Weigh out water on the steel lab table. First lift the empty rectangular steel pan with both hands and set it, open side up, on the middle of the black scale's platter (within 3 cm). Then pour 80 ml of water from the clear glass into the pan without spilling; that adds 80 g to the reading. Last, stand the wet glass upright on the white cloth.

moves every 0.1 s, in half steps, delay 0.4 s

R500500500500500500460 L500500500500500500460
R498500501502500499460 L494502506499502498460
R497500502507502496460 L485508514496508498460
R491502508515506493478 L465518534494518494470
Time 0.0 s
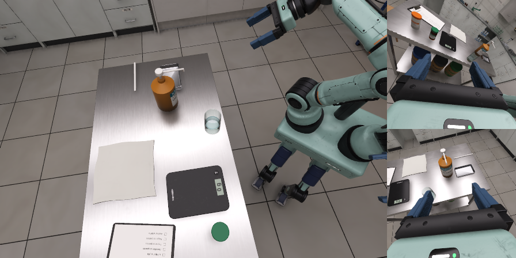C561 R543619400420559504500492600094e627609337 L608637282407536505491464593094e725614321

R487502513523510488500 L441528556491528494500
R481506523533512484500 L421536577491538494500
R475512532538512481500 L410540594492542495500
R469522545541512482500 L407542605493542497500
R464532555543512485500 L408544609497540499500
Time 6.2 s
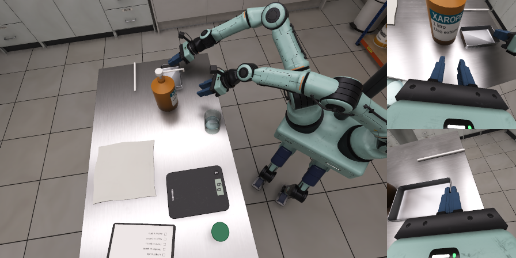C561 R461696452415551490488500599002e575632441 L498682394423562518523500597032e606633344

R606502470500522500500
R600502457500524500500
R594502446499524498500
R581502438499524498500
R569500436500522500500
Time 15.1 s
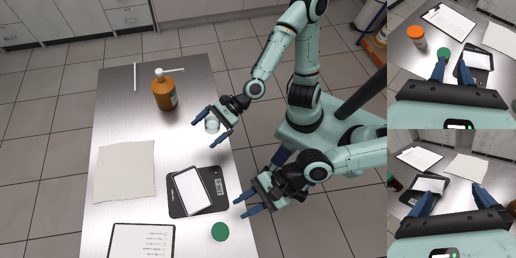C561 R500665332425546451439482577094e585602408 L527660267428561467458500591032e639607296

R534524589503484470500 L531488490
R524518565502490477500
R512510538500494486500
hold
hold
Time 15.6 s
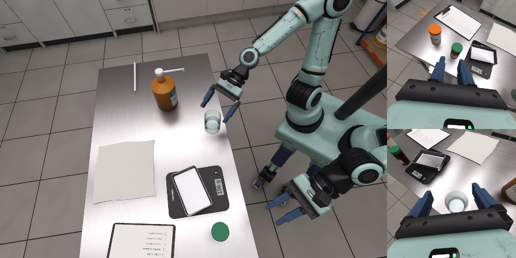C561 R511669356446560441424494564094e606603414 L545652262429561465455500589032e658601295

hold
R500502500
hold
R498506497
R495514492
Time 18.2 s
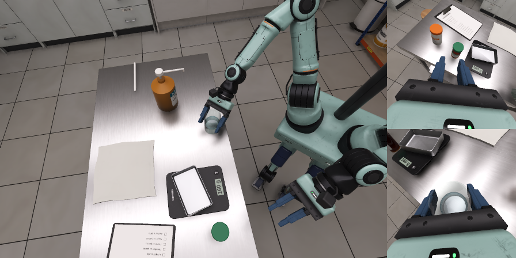C561 R506690352453564439421500561072e585608419 L546652262430562465455500589032e660601295

hold
R500490500
R500480500
R498458501
R498440497503500501500
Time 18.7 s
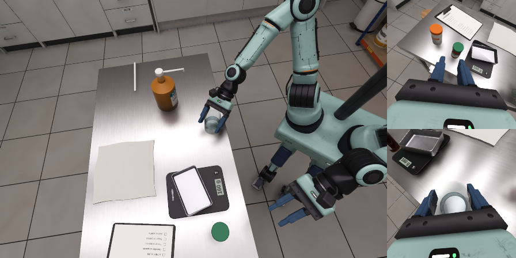C561 R506690352453564439421500561072e585608419 L546652262430562465455500589032e660601295

R491426478508496502500
R484428451514490503500
R473448418522482505500 L500500500
R463472396529476505500
R458488380535474507500
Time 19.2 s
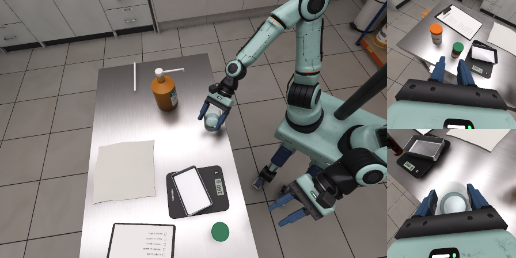C561 R505683352453564440421500561072e589604414 L546652262430562465455500589032e660601295

R456496377535472507500
R457496374534472509500
R456496377534472509500
R457496378536474508500
R456498384536474508500
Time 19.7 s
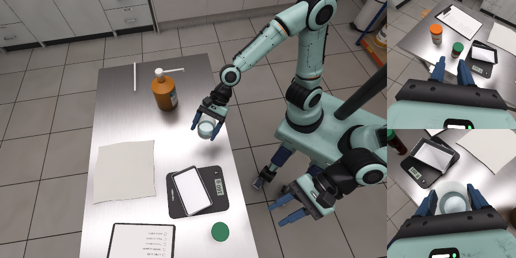C561 R499675333459574447413486548072e585598396 L546652262430562465455500589032e660601295

R459500396536476506500
R464504407535476504500
R467508417535478504500
R470510429535480504500
R477512448534486505500
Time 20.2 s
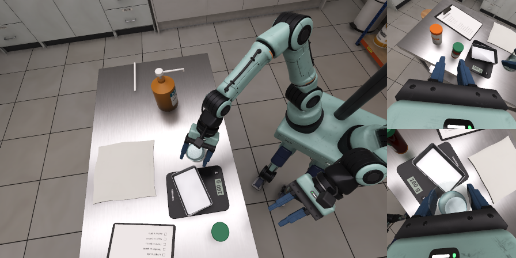C561 R490675308465584459407472524072e567603381 L546652262430562465455500589032e660601295

R485512472533492508500
R493512493530496510500
R497510502525498510500 L501500502
R498508504519498507500
R499506503512500504500
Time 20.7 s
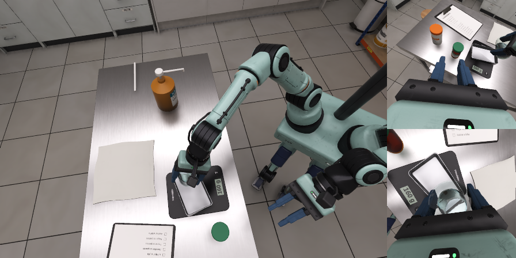C561 R483677293467592477406467503072e552614364 L546652262430562465455500589032e660601295

R499502503507500503500
hold
hold
R500498500
hold
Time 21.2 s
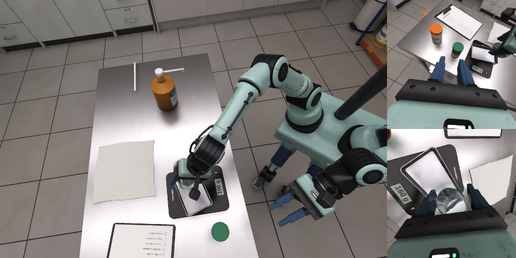C561 R482679293463592490407462496072e550617357 L546652262430562465455500589032e660601295

hold
hold
hold
hold
hold
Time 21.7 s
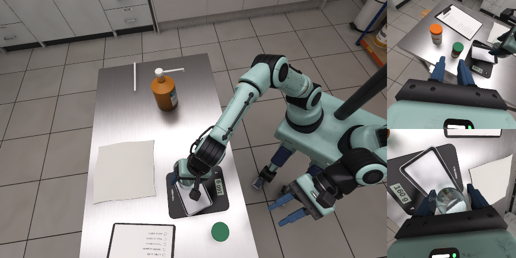C561 R482679293462592491408462496072e550617357 L546652262430562465455500589032e660601295

hold
R499502503509500504500
R499506503516500507500
R499510503521500508500
R499510503522500510500
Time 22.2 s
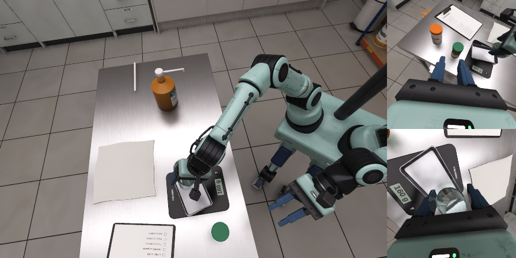C561 R482679293462592491408462496072e550617357 L546652262430562465455500589032e660601295

R499508506522500510500
R500506504522500510500
R500504504520500509500
R499504503516500507500
R498504501513500506500
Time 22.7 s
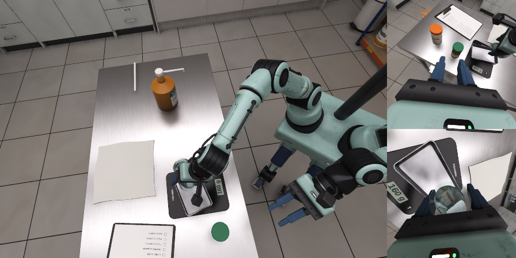C561 R482681293458591501410458491072e550619354 L546652262430562465455500589032e660601295

R498504501513500506500
R499502503513500506500
R501502502513500506500
R500502500513500506500
R500502500512502504500
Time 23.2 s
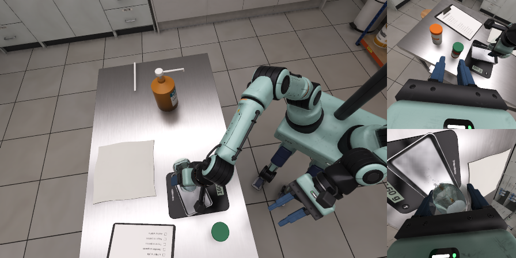C561 R482682294453587512412455486072e551621349 L546652262430562465455500589032e660601295

R500498500512500504500
R501496502512500504500
R501494502513500506500
R501492502513500506500
R500492500513500506500
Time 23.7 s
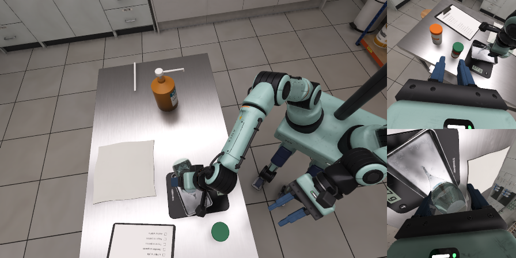C561 R482683294450584520414453482072e551623345 L546652262430562465455500589032e660601295

R500494500512500504500
R500496500509500504500
hold
hold
hold
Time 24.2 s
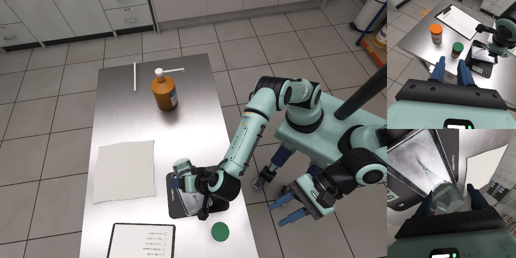C561 R482682294447580528415452478072e552624342 L546652262430562465455500589032e660601295

hold
hold
hold
R500500500497500499500
R500506500487500494500
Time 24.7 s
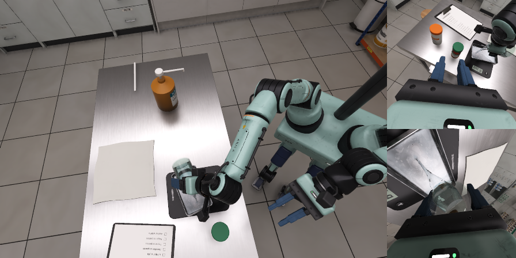C561 R482681294446579530416451476072e552625340 L546652262430562465455500589032e660601295

R500510500474500488500
R502504499464500484500
R502494499459500483500
R504486495459500483500
R504484495462500484500
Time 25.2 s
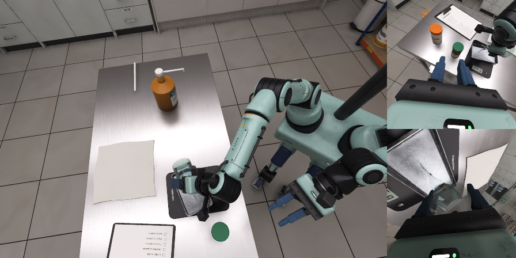C561 R482682294447581527415452478072e552625341 L546652262430562465455500589032e660601295

R503486493472500489500
R501492497484500493500
hold
hold
hold
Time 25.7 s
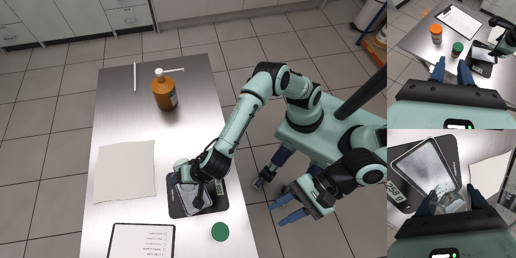C561 R482681294457590503410458491072e551619351 L546652262430562465455500589032e660601295

hold
hold
hold
hold
R502496499496500498500
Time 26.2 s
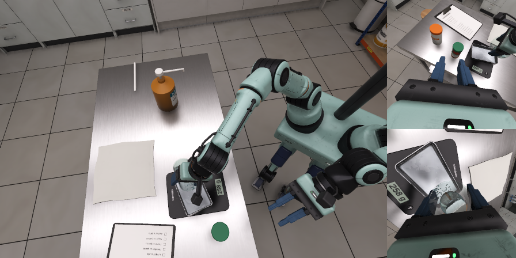C561 R482680293459591498409459493072e551618354 L546652262430562465455500589032e660601295

R501492497491500496500
R502486496479500492500
R501482494469500488500
R491480496462504488500
R475478501459510490500
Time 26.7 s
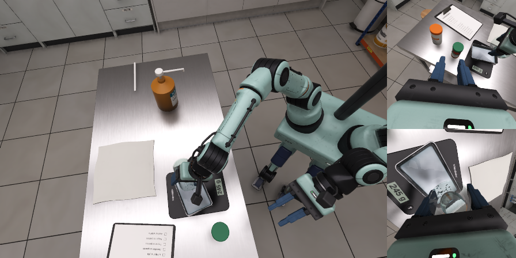C561 R482680293460592498409460493072e551618354 L546652262430562465455500589032e660601295

R456480509457518496500
R443480514457522499500
R430484520460526499500
R419488525460528499500
R407492529461530498500
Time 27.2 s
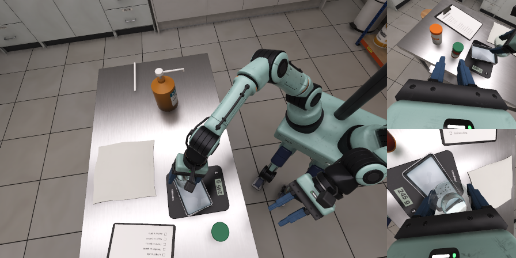C561 R480677293466591477406466505072e550616361 L546652262430562465455500589032e660601295

R401496533463532497500
R395500535465532496500
R393500536465532496500
R389502538465532496500
R391502540464534494500
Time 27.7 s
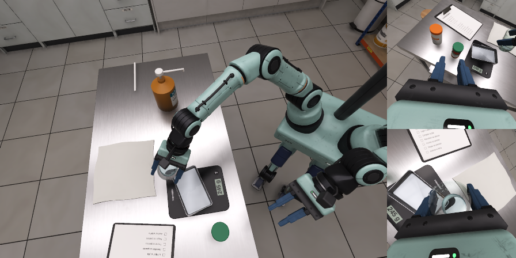C561 R464674297460582459410473533072e547618367 L546652262430562465455500589032e660601295

R389506541464534494500
R394516538466532495500
R417540530475524497500
R444564520483516499500
R471568511490510499500
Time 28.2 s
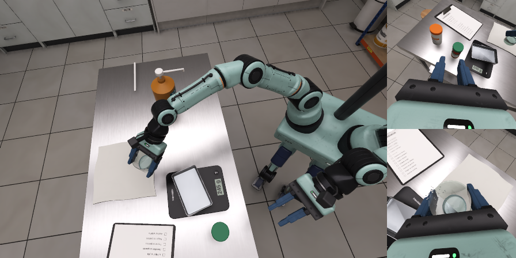C561 R442675305452572449420488558072e538628368 L546652262430562465455500589032e660601295

R489556505
R497538502
R500522500500500500522
R502512499
hold
